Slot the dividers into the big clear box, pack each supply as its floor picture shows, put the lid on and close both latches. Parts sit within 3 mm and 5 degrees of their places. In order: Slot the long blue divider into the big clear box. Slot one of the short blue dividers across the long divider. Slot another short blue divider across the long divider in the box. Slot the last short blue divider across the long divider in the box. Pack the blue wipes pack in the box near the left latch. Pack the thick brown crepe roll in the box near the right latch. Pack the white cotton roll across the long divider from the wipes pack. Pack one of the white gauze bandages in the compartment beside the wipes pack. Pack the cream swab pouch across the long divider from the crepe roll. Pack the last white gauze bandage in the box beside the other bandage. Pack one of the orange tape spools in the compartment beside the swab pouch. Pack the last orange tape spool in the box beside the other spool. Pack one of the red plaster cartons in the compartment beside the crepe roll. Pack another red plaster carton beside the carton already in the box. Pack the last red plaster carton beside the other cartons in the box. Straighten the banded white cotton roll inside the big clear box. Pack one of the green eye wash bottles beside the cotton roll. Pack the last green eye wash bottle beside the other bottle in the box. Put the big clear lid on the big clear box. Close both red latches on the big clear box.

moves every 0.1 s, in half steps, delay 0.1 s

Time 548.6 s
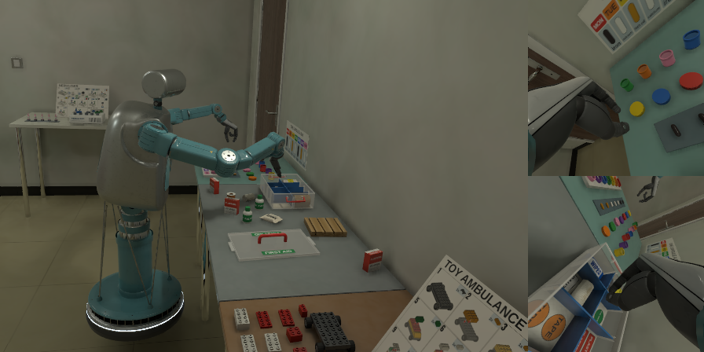C518 R524653732536593508478500598000t515540623i516554625m507544568e468621654 L456650898500600500409500459012t515472624i515434626m506457574e376610847

R494550498
R500552500
R500548500
R498538499
R500526500
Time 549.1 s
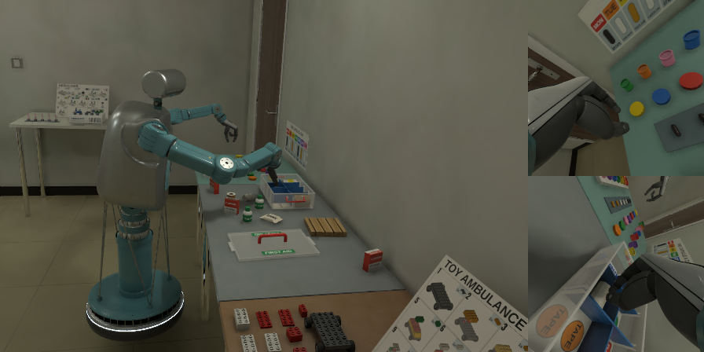C518 R524665731536593508478500598000t515540623i516554625m507544568e465627654 L456650898500600500409500459012t515472624i515434626m506457574e376610847

hold
R500504500
R501500498
R503500497
hold
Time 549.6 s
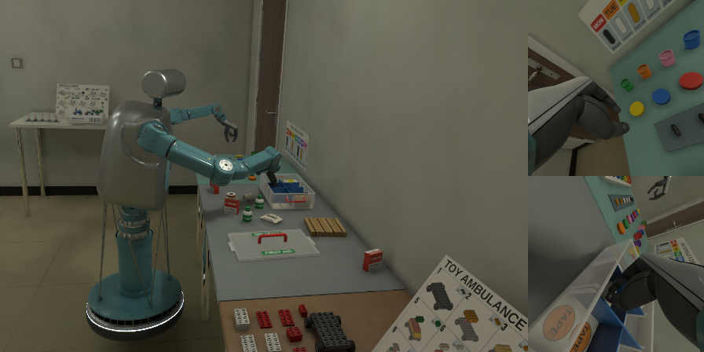C518 R524667731536593508478500598000t515540623i516554625m507544568e465628654 L456650898500600500409500459012t515472624i515434626m506457574e376610847

R502500501
R500500506
R500500513500502500500
hold
hold
